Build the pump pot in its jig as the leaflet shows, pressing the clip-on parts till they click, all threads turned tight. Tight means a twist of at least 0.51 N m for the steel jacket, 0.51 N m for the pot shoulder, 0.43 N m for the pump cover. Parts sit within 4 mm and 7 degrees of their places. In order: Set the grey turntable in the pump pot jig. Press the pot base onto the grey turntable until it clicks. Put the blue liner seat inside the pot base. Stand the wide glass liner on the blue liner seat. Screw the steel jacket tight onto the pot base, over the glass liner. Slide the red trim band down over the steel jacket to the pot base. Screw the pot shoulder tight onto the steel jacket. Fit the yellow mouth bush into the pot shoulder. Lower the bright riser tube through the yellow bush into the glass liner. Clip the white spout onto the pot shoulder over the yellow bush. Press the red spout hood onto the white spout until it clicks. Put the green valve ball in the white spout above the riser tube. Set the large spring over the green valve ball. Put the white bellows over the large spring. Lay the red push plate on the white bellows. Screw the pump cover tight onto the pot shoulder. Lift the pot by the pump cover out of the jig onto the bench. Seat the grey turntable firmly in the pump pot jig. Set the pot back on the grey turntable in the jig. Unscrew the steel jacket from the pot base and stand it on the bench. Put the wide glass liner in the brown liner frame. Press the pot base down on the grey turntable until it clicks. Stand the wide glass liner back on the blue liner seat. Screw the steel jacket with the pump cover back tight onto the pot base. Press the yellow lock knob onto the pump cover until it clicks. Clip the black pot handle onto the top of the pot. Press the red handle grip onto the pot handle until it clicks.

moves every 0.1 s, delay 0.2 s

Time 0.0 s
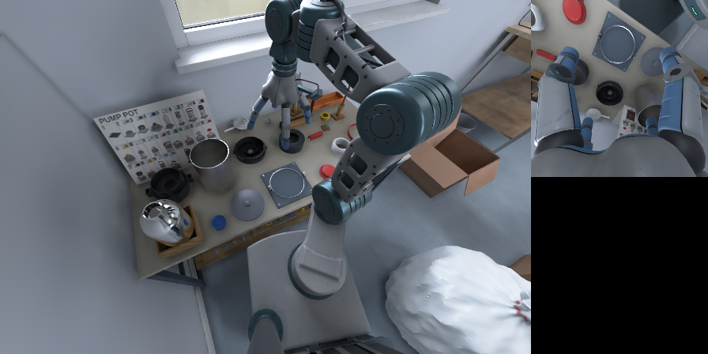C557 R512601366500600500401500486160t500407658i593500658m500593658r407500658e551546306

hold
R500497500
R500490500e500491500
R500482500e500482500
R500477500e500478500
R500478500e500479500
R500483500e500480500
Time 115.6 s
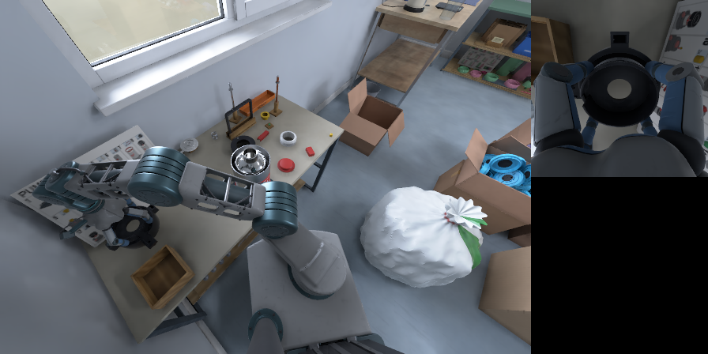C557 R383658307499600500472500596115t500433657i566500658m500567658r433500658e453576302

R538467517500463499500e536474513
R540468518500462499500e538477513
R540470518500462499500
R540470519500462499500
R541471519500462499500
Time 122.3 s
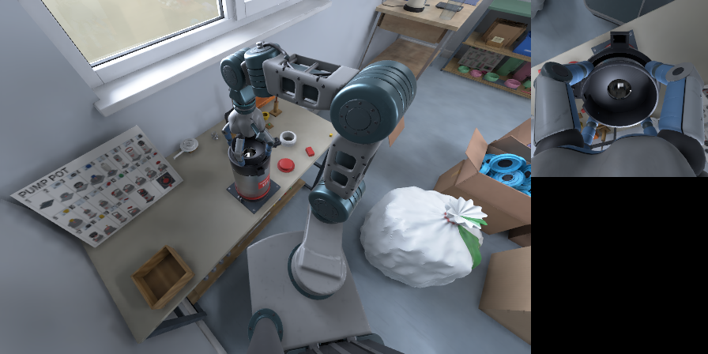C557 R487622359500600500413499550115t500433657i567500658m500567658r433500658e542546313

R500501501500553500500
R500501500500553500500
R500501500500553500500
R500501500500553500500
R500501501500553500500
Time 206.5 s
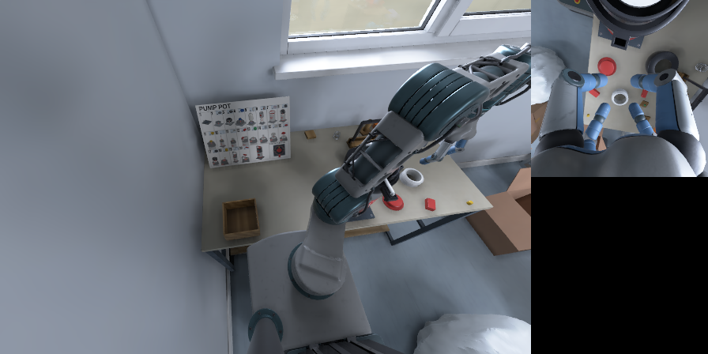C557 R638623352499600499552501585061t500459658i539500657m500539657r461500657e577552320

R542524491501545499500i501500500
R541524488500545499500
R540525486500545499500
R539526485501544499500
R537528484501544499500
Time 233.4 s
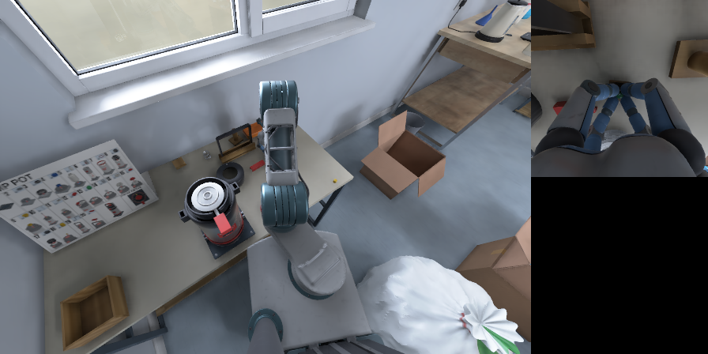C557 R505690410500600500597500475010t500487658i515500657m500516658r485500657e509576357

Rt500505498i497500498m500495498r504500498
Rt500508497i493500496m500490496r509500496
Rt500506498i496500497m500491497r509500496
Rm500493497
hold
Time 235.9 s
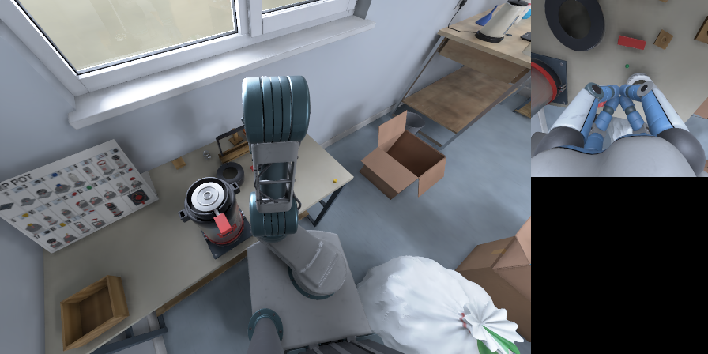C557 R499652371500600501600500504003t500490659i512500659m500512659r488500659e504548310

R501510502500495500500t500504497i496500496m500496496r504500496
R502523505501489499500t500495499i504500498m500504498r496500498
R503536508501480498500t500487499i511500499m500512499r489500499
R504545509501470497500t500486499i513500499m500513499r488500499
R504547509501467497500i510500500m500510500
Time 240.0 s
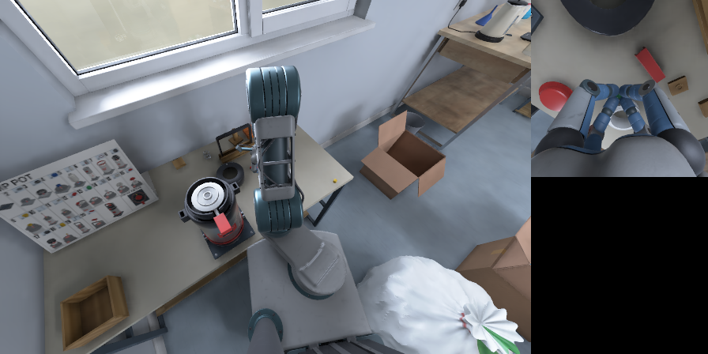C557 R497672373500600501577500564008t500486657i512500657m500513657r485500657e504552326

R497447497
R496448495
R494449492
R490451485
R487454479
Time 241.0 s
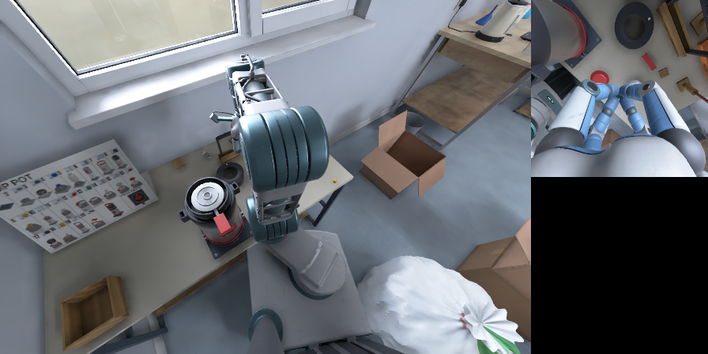C557 R485623354500600501577500564008t500486657i512500657m500513657r485500657e505546285

R474481458
R473484456
R473485456
R473487457
R473489457
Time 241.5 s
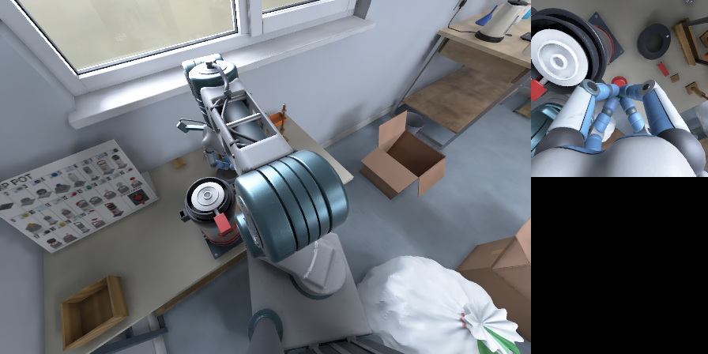C557 R471613332500600501577500564008t500486657i512500657m500513657r485500657e507548269

R475494460
R479500467
R486508478
R493514489
R497510496
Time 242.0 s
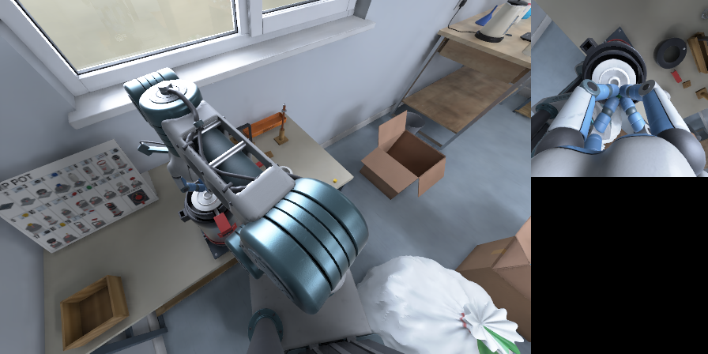C557 R459612313500600500577499564008t500486657i512500657m500513657r485500657e510549262

hold
hold
R501500501
hold
hold
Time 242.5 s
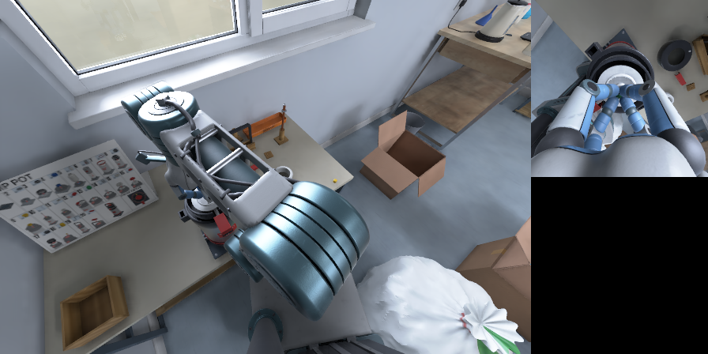C557 R458614312500600500577500564008t500486657i512500657m500513657r485500657e510549261

R501500501
R501500502
R501501503m500491494
R501503502
R501504500
R500504500
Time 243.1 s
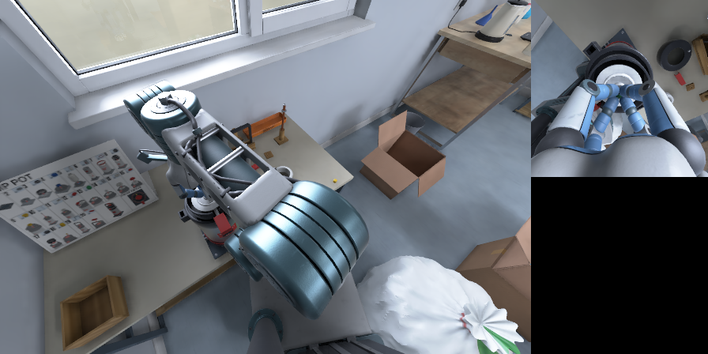C557 R459615313500600500577500564008t500486657i512500657m500513657r485500657e510549262

R500504500
R500505500
Rm500492496
hold
hold
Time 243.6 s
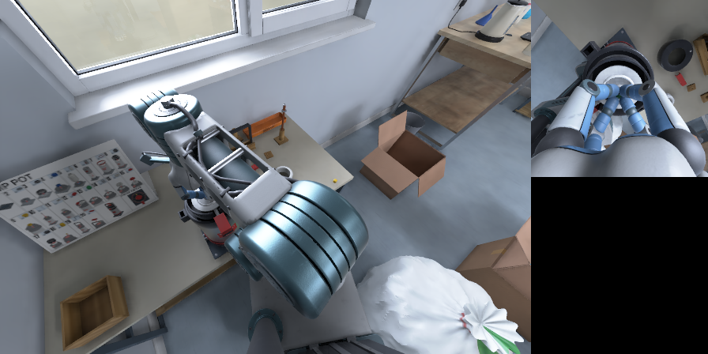C557 R459617313500600500577500564008t500486657i512500657m500513656r485500657e510549262

Rt500503498i496500498m500496498r504500498
Rt500499500i499500500m500500499r500500499
Rt500498500i502500500m500502500r498500500
Rt500496500i504500500m500504500r496500500
Rt500491500i510500500m500509501r492500500
Rt500492500
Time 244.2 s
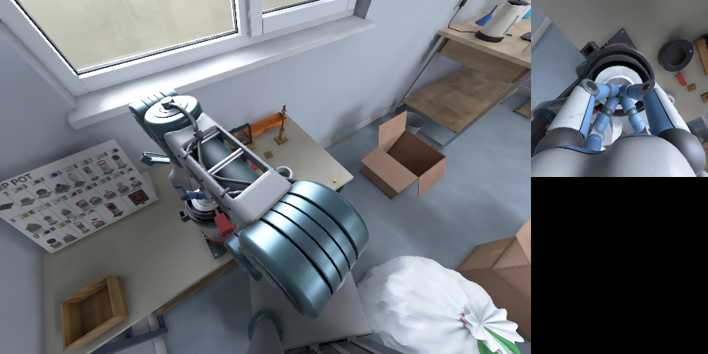C557 R459617313500600500577500564011t500484657i514500657m500515656r483500657e510549261

Rr495500500
hold
R500496500
R500489500
R500485500
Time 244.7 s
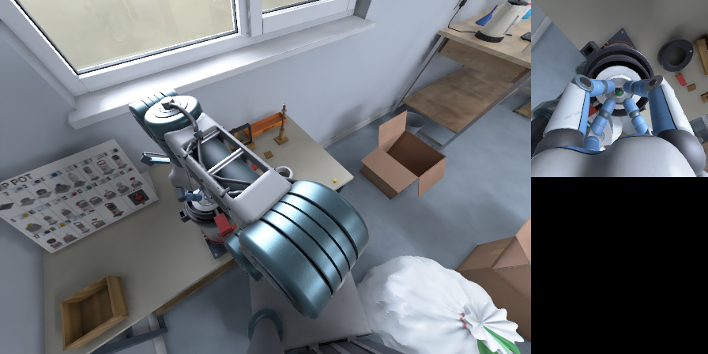C557 R459617313500600500577500564028t500476657i523500657m500523657r476500657e510549261

R500486500
R500491500
R501496500
hold
hold
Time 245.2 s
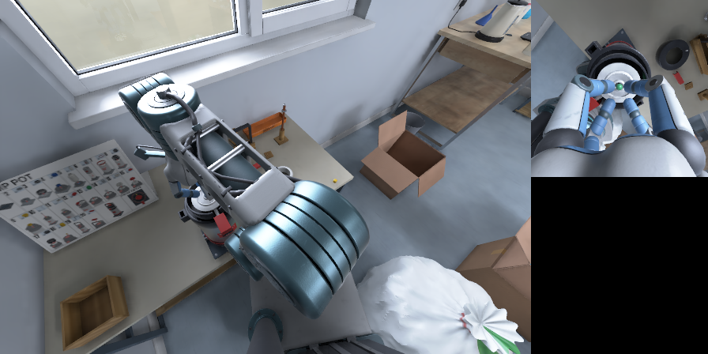C557 R459611312500600500577500564028t500476657i523500657m500523657r476500657e510549261

hold
R497490508t500488500i513500500m500513500r488500500
R493482519t500486500i514500500m500514500r486500500
R487490534
R483504546t500495500
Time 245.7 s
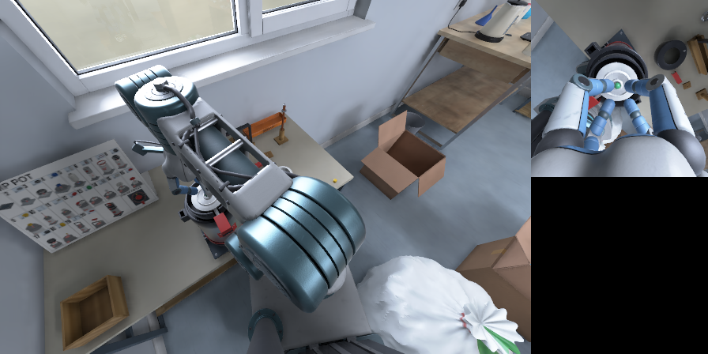C557 R457607316500600500577500564045t500467657i531500657m500531657r469500657e508548265

R481514552
R481520553
R482523551
R482525551
R482527550
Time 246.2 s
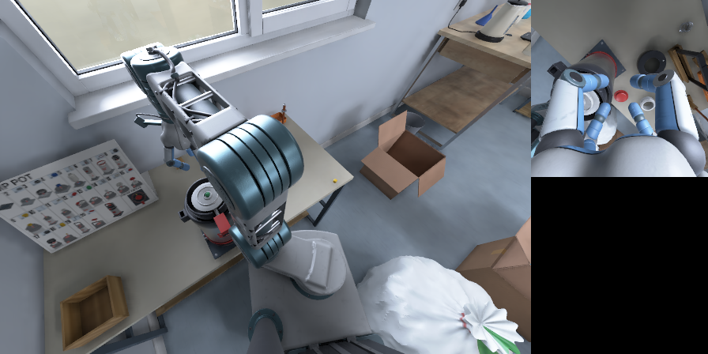C557 R448614342501600499577500564055t500463657i537500657m500537657r462500657e494546287

R482528550
R482529549
R482530548
R482531547
R483533547
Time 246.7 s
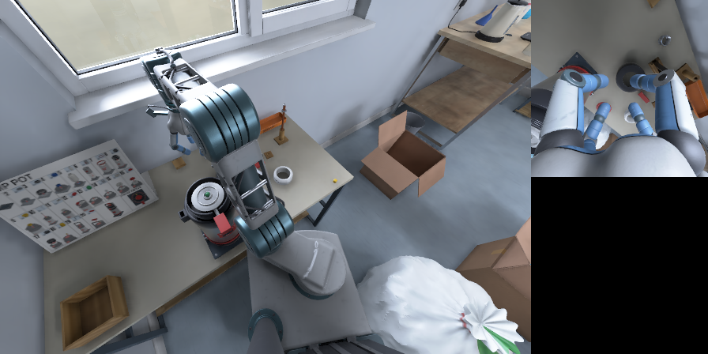C557 R438629368501600499577500564055t500463657i537500657m500537657r462500657e481554312

R484535546503500502500
R484537544505500504500
R485540541506500504500
R486542538506500504500
R487545535505500504500
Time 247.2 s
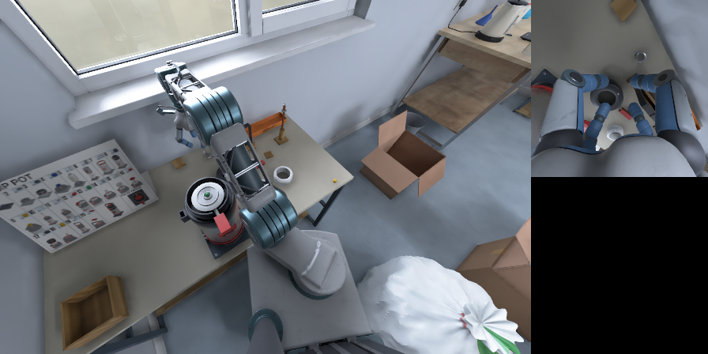C557 R430648392498600503577499564055t500463657i537500657m500537657r462500657e473570333

R489547529505499504500
R492546522504499503500
R494541514
R496533508
R498525504
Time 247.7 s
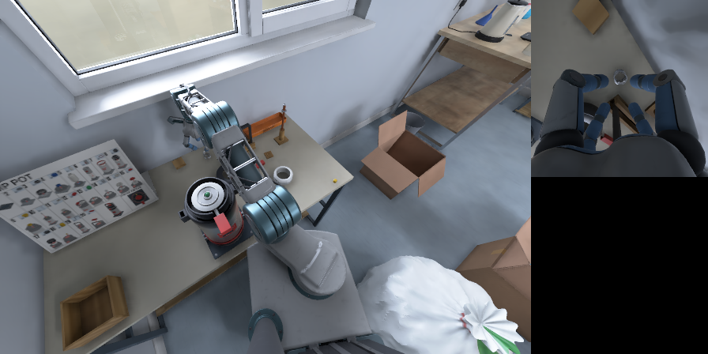C557 R425671406494599509577499564055t500463657i537500657m500537657r462500657e469586344

R500513502
hold
R500500500
hold
R500502500
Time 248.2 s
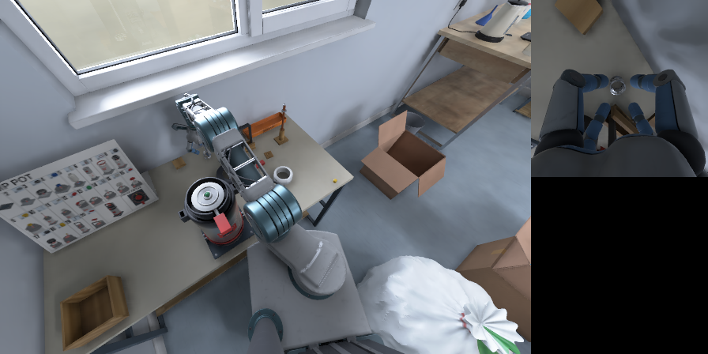C557 R424678407493599510576499564055t500463657i537500657m500537657r462500657e468590345

R500511500499500499500
R500521500498500499500
R500524501497500498500
R500519501497500498500
R500511500
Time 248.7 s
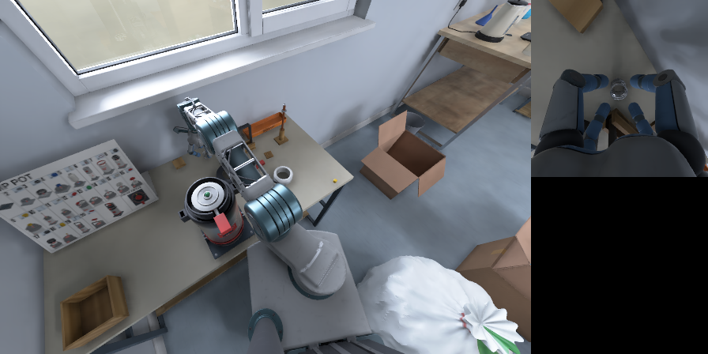C557 R424685407495600507576499565055t500463657i537500657m500537657r462500657e468597347

R500504500499500500500
hold
hold
hold
hold
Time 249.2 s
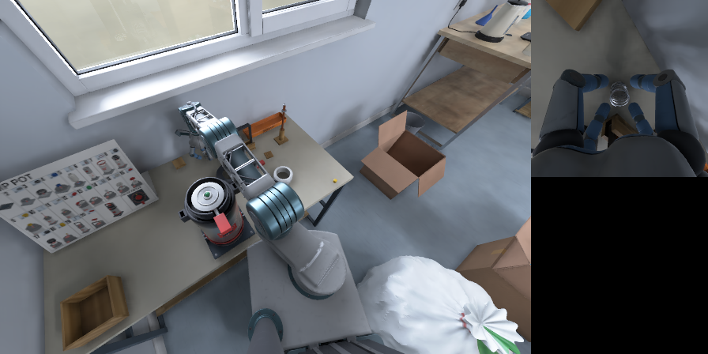C557 R424688407496600505576500564055t500463657i537500657m500537657r462500657e468601349

Rt500512500i488500500m500489500r511500500
hold
Rt500512500i488500500m500489500r511500500
Ri495500500m500490500r511500500
Rt500505500i495500500m500496500r504500500
Rt500501500i499500500m500499500r499500500
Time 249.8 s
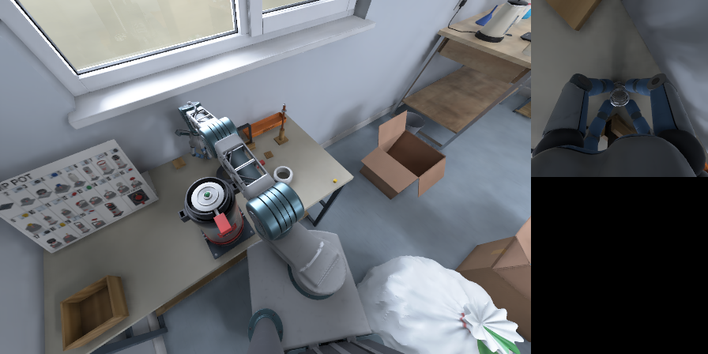C557 R424688407496600505576500564032t500475658i525500658m500526658r474500657e468601349

Rt500505498i492500497m500494497r504500498
Rt500508496i487500494m500487494r511500495
Ri489500495m500489495r511500495
Rt500507497
hold
Rr509500496
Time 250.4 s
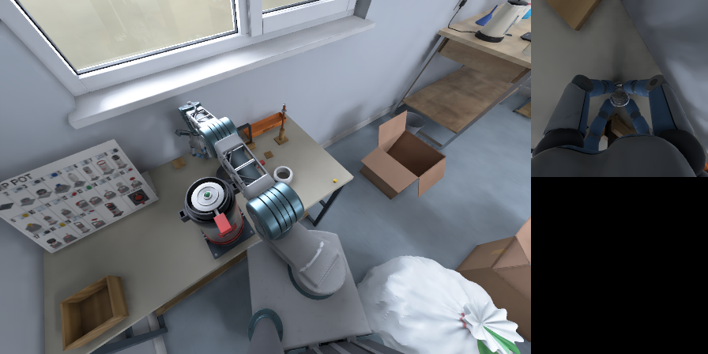C557 R424688407496600505576500564030t500477657i523500657m500525657r475500657e468601349

hold
hold
R500486500503500501500
R500470499505500503500
R501456496504499503500m500489495r510500496e502462484
R502450495e503469486
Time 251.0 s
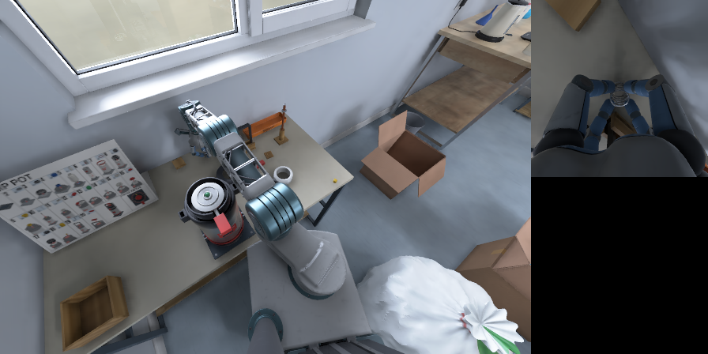C557 R424682407494599509576499564030t500477657i523500657m500525657r475500657e468593346

R502448492499497498500
R505448488497496497500t500508496i488500494m500487494r511500495
R507449483496495496500t500509496i487500494m500486493r513500494
R508451478495494496500i486500494m500485493r514500494
R509455473495494496500
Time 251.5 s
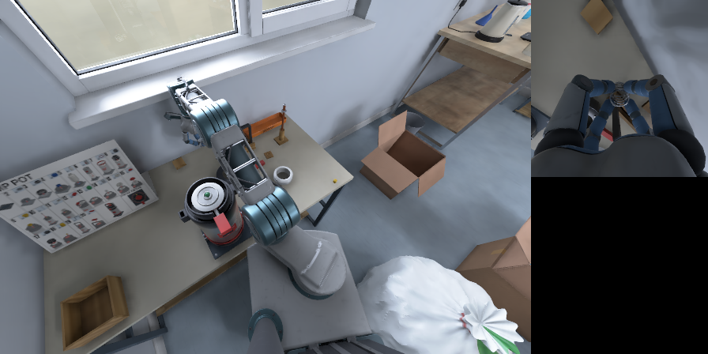C557 R426655402495600507573498569029t500477657i523500657m500525657r475500657e471578339

R511458470495495497500
R512460465496494497500
R514463462497494498500
R515467459498494499500
R516471457499494499500
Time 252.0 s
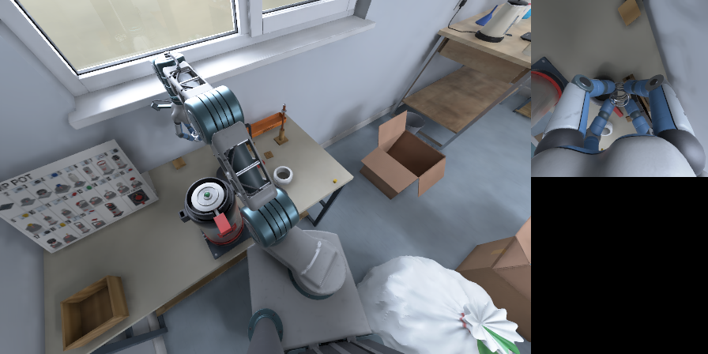C557 R432633385499600501565500576029t500477657i523500657m500525657r475500657e476563327

R516474455499495499500
R516476453499495499500
R517478453499494499500
R518480453499494499500
R518482452499494499500e520490456
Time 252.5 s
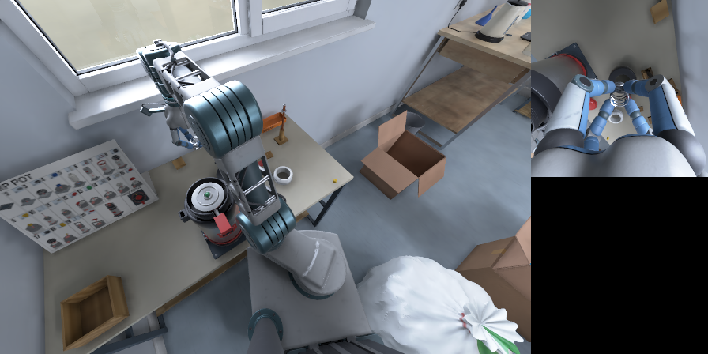C557 R441619361499600501556500583029t500477657i523500657m500525657r475500657e487549305

R518483451499494499500
R517483450499494499500
R518483451499495499500
R518485452499495499500
R518486452499495499500
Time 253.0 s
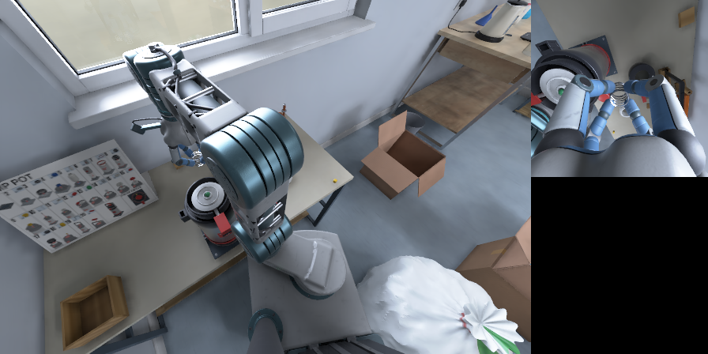C557 R450610335499600501547500588029t500477657i523500657m500525657r475500657e500546281

R516490455
R514496460499498499500
R510505473
R506511486
R502509495t500508497i489500495m499488495r511500495
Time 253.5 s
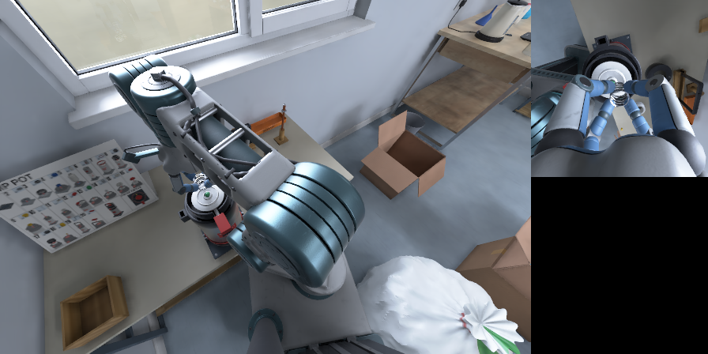C557 R458607314499600501542499591029t500477657i523500657m500525657r475500657e512549266

Rt500506498i491500496m499490496r509500496
Rm499490496
Rm499490496
R500500500m499490496
R500502500
R500504500
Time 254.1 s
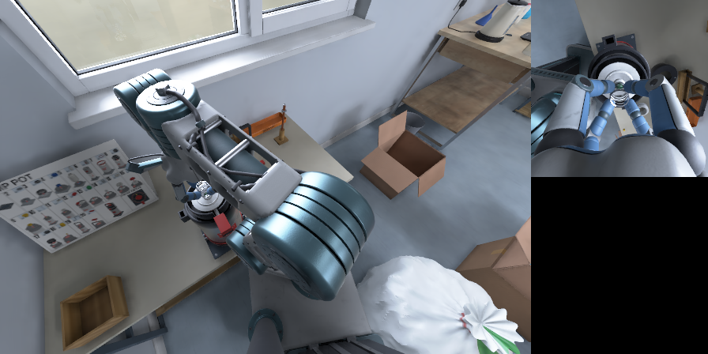C557 R458610312500600500542500591030t500476657i523500657m500525657r475500657e513549264

R500504501
R501504500
R501505500
R500505500
R500504500
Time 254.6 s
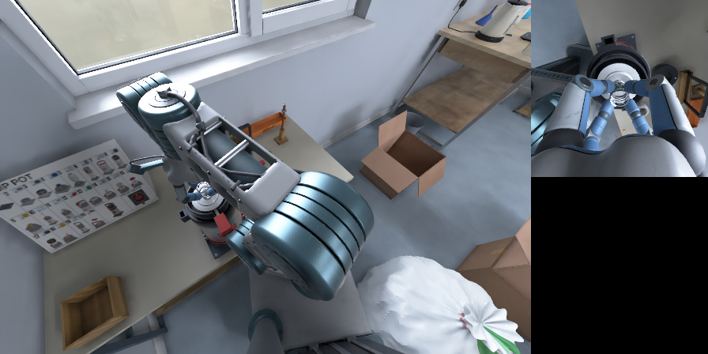C557 R459612312500600500543500591030t500476657i523500657m500525657r475500657e513549264

R500504500
R500505500
R500505500
R500504500
R500504500
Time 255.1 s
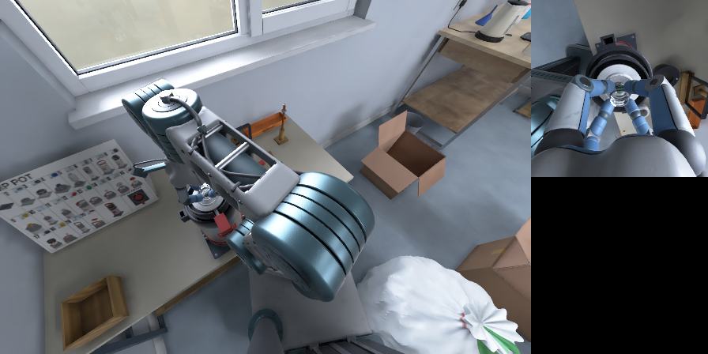C557 R458614312500600500542500591030t500476657i523500657m500525657r475500657e512549264

hold
R500500500t500507497i490500496m499488495r511500495
Rt500508497m499487495r512500495
R500500500m499488495
Rm499488495
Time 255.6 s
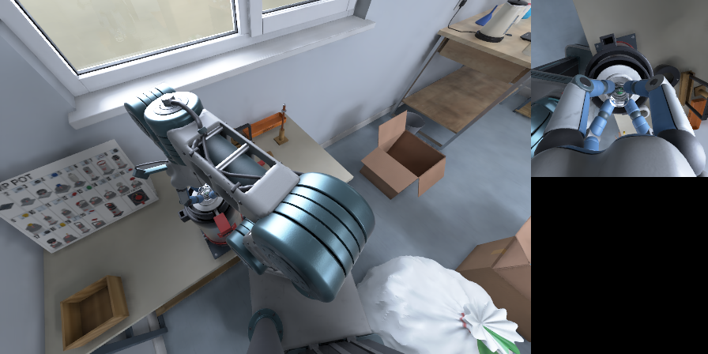C557 R458615312500600500542500591029t500476657i523500657m500525657r475500657e513549264

Rm499487495
Rm499487495
Rt500506497i492500496m499490496r509500496
Rt500502499i497500499m500497499r503500499
Rt500499500i501500500m500501500r499500500
Rt500497500i503500500m500503500r497500500
Rt500495500i505500500m500505500r495500500
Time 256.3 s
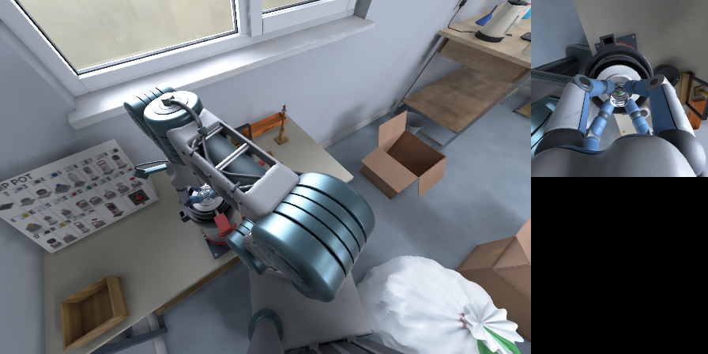C557 R458615312500600500543500591031t500476657i524500657m500526657r474500657e512549264

Rt500488500i512500500m500511500r489500500
Rt500490500i510500500m500508500r492500500
Rt500494500i507500500
Rr499500500
hold
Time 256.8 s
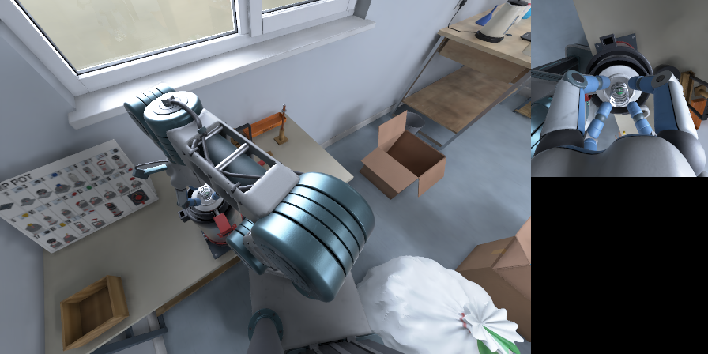C557 R458615312500600500542500591052t500464657i535500657m500535657r465500657e513549264

R500498500
R500490500
R500483500
R501482500
R500485501
R500491501
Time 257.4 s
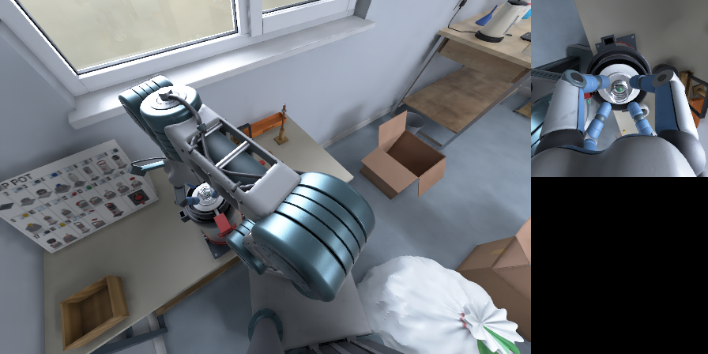C557 R458610312500600500542500591052t500464657i536500657m500535657r465500657e513549264

hold
hold
hold
R506490505t500488500i513500500m500513500r487500500
R513483512t500476500i524500500m500525500r475500500
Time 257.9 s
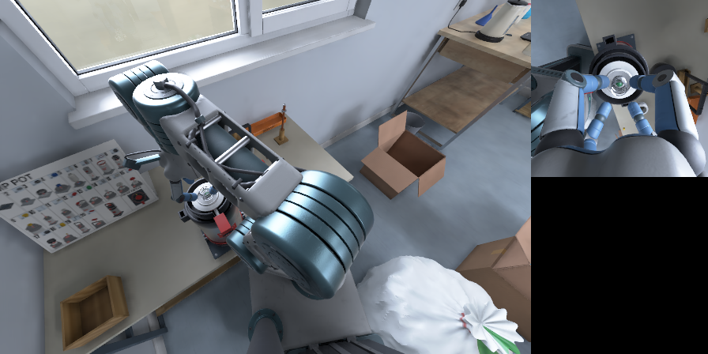C557 R458607312500600500543500591052t500464657i536500657m500535657r465500657e512549265

R524491524t500473500i527500500m500527500r472500500
R533505533
R536516537r490500500e494501502
R537522536e492500504
R536525534m500502500e494499509
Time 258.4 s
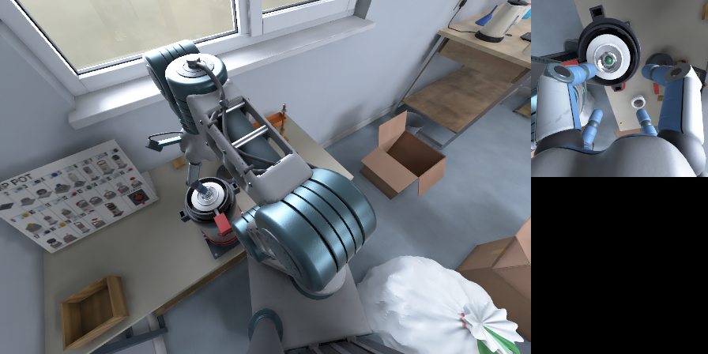C557 R472606326500600500542500591108t500436657i563500657m500563658r437500657e512550266

R536526535e495498514
R536528535
R534530534
R534531534
R534532533
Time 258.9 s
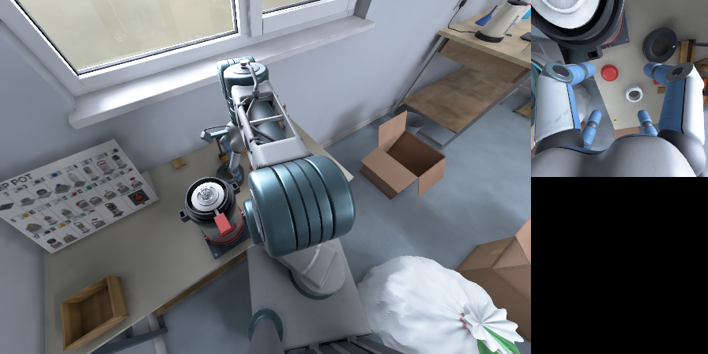C557 R491621344500600499542501591110t500436657i564500657m500564658r436500657e509549275

R532534532
R531536531
R530538530
R529539529
R527542527
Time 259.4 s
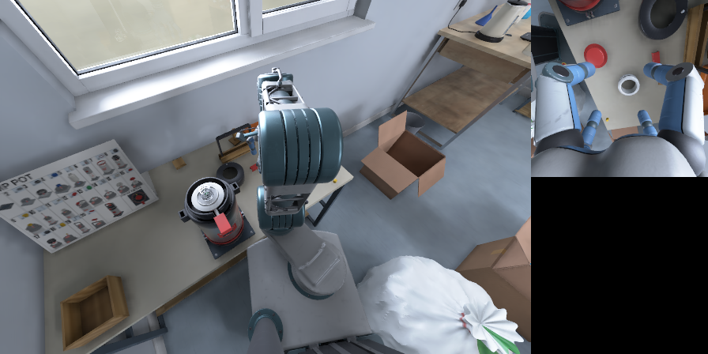C557 R508639361500600499542501591110t500436657i564500657m500564658r436500657e511546295

R524545525
R521547521
R517547517
R511544512
R506539507
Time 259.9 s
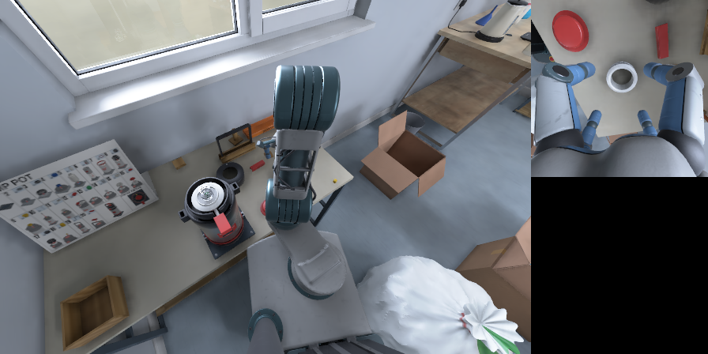C557 R521664373500600499542501591110t500436657i564500657m500564658r436500657e517548322

R502531503
R500523501
R500512500
R500504500
hold
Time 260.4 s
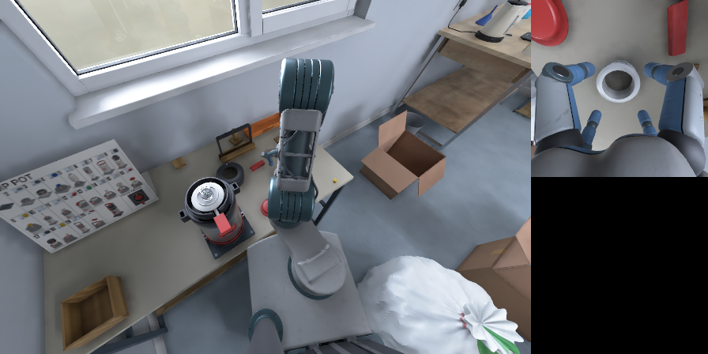C557 R523678375500600500542500591110t500436657i564500657m500564658r436500657e519553335

hold
R499511499
R499521498
R500523498
R500518499
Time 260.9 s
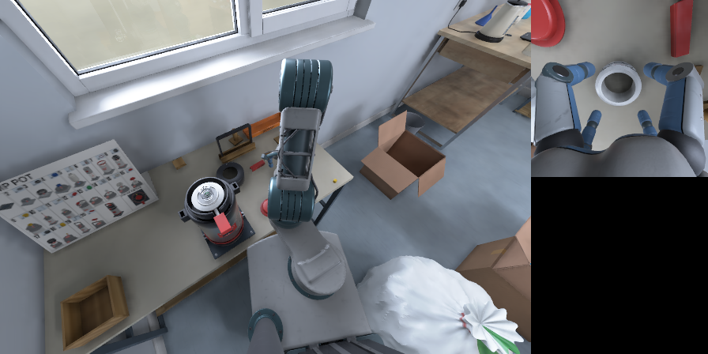C557 R522683375500600500542500591110t500436657i564500657m500564658r436500657e519556338

R500510500
hold
hold
hold
Rt500512500i488500500m500488500r512500500
hold
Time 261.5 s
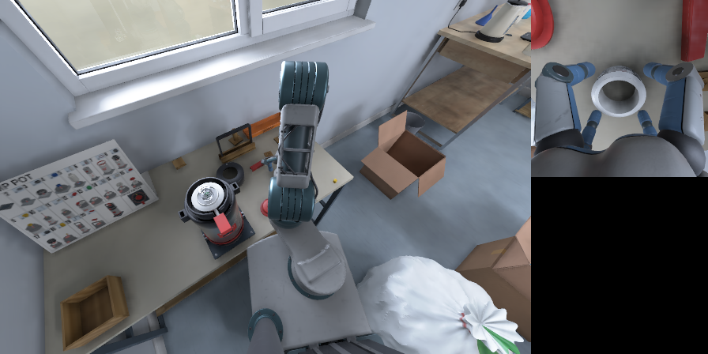C557 R522688375500600500542500591110t500436657i564500657m500564658r436500657e520558342

Rt500512500i488500500m500488500r512500500
Rt500506500
Rt500505499i493500499m500493499r507500499
Rt500509498i485500497m500486497r515500497
Rt500514497i476500495m500478495r523500495
Ri477500495
hold
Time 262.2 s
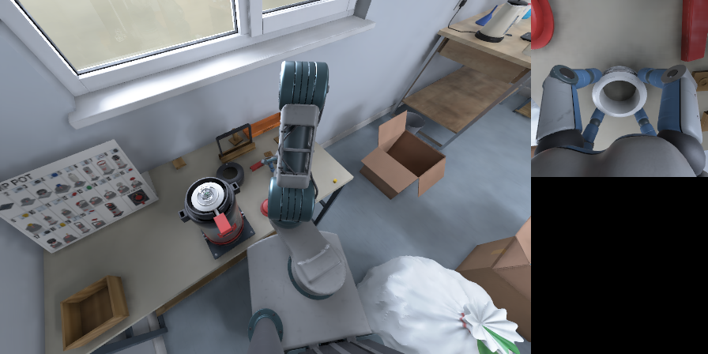C557 R522688375500600500543500591082t500450657i551500657m500551657r448500657e520558342

hold
R500486499
R499471498
R496459495
R492454492
R487452488
R484453484
